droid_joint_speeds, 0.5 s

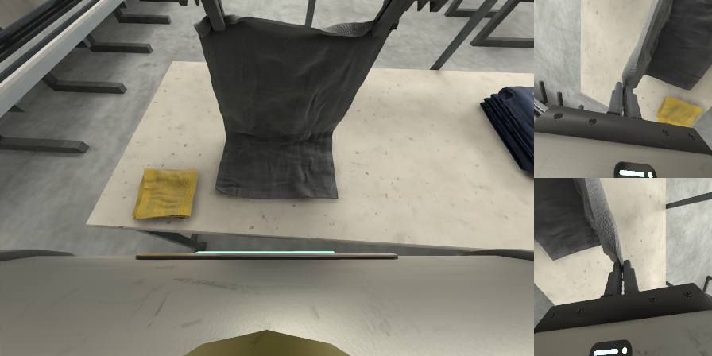R joints 129 47 -108 111 95 -80 -25, 470 -192 1135, 43 -2 -90, 90 -6 44, 5. L joints 121 30 -100 102 93 -80 -21, 488 84 1135, 44 -3 -90, -90 5 -44, 4. Torso joints 421. Base. Head 0 62. Camera 105 0 1275, 47 0 -88, 0 -100 0

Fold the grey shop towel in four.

[-0.15, -0.05, -0.05, -0.12, -0.12, 0.12, -0.04, 0.94, -0.13, -0.05, -0.05, -0.14, -0.11, 0.10, -0.06, 1.00, 0.000, 0.000, 0.000, 0.000, 0.00, 0.00]
